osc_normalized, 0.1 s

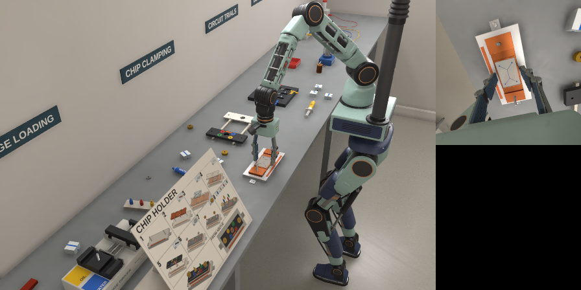R 290 419 43, 0 0 -100, 100 0 0, 62. Base. Camera -229 1703 1011, 42 -73 -55, -88 -47 -4

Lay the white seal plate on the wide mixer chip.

[0.016, -0.020, 0.094, 0.000, 0.000, -0.028, -0.07, 0.000, 0.000, 0.000]
